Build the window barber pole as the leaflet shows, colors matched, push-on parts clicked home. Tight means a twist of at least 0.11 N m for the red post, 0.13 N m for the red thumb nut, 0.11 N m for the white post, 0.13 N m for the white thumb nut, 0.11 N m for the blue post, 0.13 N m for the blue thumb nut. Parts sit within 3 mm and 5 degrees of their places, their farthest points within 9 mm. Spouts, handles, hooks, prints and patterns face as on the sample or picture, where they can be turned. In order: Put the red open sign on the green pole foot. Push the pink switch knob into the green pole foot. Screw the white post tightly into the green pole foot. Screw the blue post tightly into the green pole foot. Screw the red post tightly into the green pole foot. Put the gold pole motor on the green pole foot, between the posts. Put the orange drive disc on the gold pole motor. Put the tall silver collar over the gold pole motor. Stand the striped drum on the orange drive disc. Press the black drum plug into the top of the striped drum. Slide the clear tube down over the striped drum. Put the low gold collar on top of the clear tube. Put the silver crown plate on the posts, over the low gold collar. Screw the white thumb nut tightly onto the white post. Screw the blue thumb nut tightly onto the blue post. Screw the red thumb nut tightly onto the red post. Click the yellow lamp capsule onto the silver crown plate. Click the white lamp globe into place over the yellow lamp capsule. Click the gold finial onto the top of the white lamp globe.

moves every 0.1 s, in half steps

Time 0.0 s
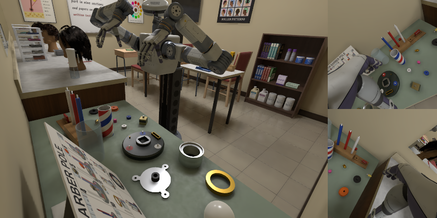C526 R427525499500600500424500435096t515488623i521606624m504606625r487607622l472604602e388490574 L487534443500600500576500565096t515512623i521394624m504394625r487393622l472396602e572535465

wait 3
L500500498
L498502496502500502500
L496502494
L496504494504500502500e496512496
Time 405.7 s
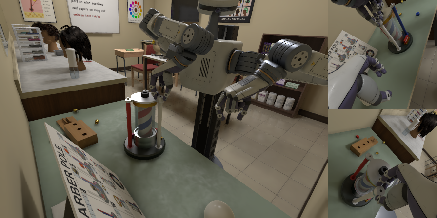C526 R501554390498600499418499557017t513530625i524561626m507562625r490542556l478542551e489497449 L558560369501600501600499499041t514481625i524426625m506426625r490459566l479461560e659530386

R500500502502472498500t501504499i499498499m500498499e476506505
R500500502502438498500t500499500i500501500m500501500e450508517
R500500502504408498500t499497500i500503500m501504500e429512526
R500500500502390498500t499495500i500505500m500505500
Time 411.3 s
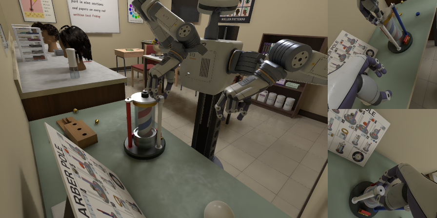C526 R501554390500600500410500457016t514531624i524562625m506562625r490543556l478541551e479479466 L558560369501600501600499499041t514481625i524426625m506426625r490459566l479461560e659530386

R500498500500570500500e504566444
R500498500500570502500e503570446
R500498500500570502500e505574448
R500498502500572500500e509574452
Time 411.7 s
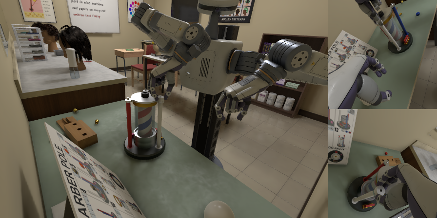C526 R501554390500600500400500505016t513531624i524562625m506563625r490543556l478541551e480493455 L558560369501600501600499499041t514481625i524426625m506426625r490459566l479461560e659529386

R500498502500570500500e525546463
R500498502500568500500e545508475
R500498502500556502500e548486485
R500496502500542500500t509522492e538486491
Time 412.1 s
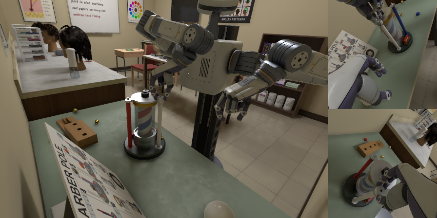C526 R501555390499600500413500549015t511532624i525561625m506563625r490543556l478541551e486498450 L558560369501600501600499499041t514481625i524426625m506426625r490459566l479461560e659530386

R500496502500522500500
R500498502500508500500
Rt511521493i497488496m500489495
hold
hold
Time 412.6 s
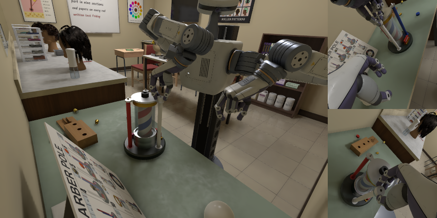C526 R501554390499600500418499557015t511532624i525561625m506563625r490543556l478541551e489497449 L558560369501600501600499499041t514481625i524426625m506426625r490459566l479461560e659530386

Rt506511497i498494498m500494498
Rt499500500i499500500m500500501
Rt500498500i500502500m500502500
Rt500496500i500504500m500504500
Rt502492499i500509499m500509499r500499502l500499501
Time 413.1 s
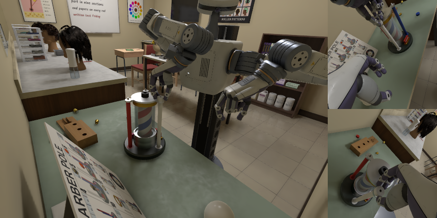C526 R501554390499600500418499557021t510528624i525564626m506565625r490543556l478541551e489497449 L558560369501600501600499499041t514481625i524426625m506426625r490459566l479461560e659530386

Rt504492500i499509500m500506500r500497503l500499504
R500500500t504496500i499505500r500498506l500499503
Rr500499504l501499505
Rl501499504
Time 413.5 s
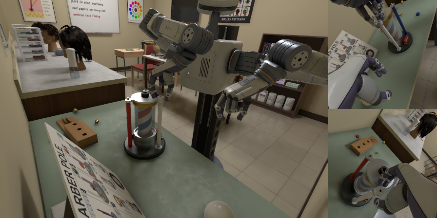C526 R501554390499600500418499557034t514522624i524571625m506571625r490540561l478540555e489497449 L558560369501600501600499499041t514481625i524426625m506426625r490459566l479461560e659530386

Rr500500502l501499504
Rl500500502
Rr500500502l500500502
Rt501500500r500500502
R500496500 L498500504t501498500m500501500
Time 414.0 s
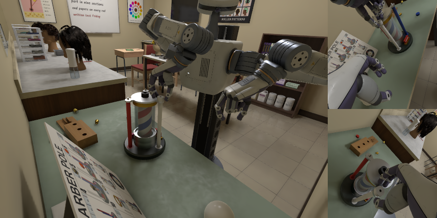C526 R501554390499600500418499557034t514522624i524571625m506571625r490540564l479539559e489497449 L558560369501600501600499499041t514481625i524426625m506426625r490459566l479461560e659530386

R500480500r500500502e510482504 L488500518t501493499i500503500m500503499l500500499
R496462504500498500500e510468512 L473500537500498500500t500499500i500501500m500501500l500499500
R467458519500488500500e471468529 L456500563500496500500i500501500
R435464534500476500500e425478546 L444500584500494500500t500502500l501500500
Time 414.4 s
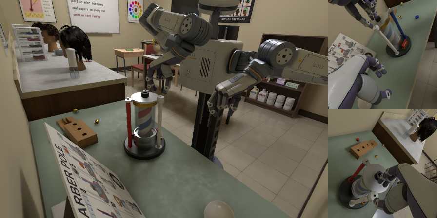C526 R499548391499600500416499555034t515522624i524571625m506571625r490540566l479539560e488493452 L553560376501600501600499500037t515479624i524427625m506427625r490459566l478461560e656528384

R409472543500466498500e402478563 L433498594500494500500
R403478547500462500500e418458578 L431498596500494500500
R403480549500462500500e439440590 L435500596500494502500e423458456
R407478549500464500500e443448594 L437500594500494502500e411450458
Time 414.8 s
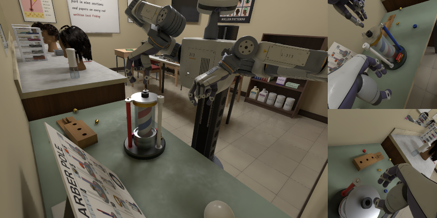C526 R478543402500600500404500529034t515522624i524571625m506571625r490540566l479539560e472485467 L538560398500600500600500505037t515479624i524427625m506427625r490459566l479461559e644522376

R405478551502462500500e433472594 L437500594
R403482549502462500500e429490594 L431500594502494500500
R401488549500462500500e431500596 L427504592502494500500
R403492549500462500500e433508600 L427510590500494500500
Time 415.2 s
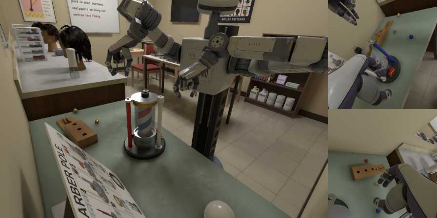C526 R458539412500600500400500502034t515522624i524571625m506571625r490540566l479539560e458481487 L525561417501600500600499508037t515479624i524427625m506427625r490459566l479461559e619510368

R407500549500462500500e435522598 L424518582500494500500
R407508547500462500500e435538596 L418528574502492500500
R407520545500464500500 L412538562502494500500
R407528545500464500500 L410546554500494502500
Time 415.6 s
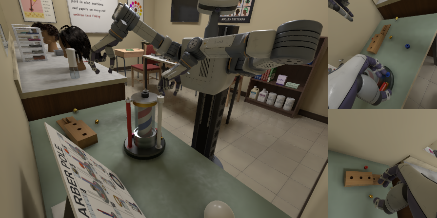C526 R439542421500600500403500476034t515522624i524571625m506571625r490540566l479539560e445488506 L507567431501600500599499512037t515479624i524427625m506427625r490459566l479461559e588505369

R409536545500462502500 L411550548500494502500
R411538548500462502500e465554591 L411552546500494500500
R411542548500462500500e476550587 L411552544500494500500
R409540545500462500500 L409552543500494502500
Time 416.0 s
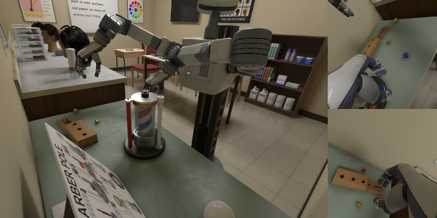C526 R420550431500600501413500451034t515522624i524571625m506571625r490540566l479539560e438498525 L489578440501600500599499517037t515479624i524427625m506427625r490459566l479461559e563510376

R409540545500462500500 L409554543500494502500e405536549
R411540546500464500500 L409554543500494502500e410536556
R417538544498466500500 L409552543e416544560
R427534538498470500500 L411550544500496502500e426576554
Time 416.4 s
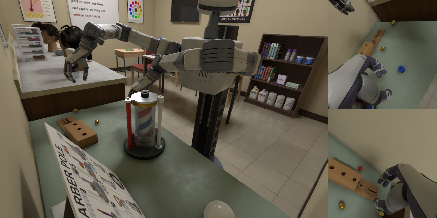C526 R403558440500600500428500431034t515522624i524571625m506571625r490540566l479539560e435509538 L470588450501600500598499520037t515479624i524427625m506427625r490459566l479461559e544518387

R445524528500476502500 L417550540500494500500e439606548
R464516517500484502500 L429548534e455622545
R484508508500492500500 L453544519500496502500e479602527
R496502502 L480536507500498502500e494572516
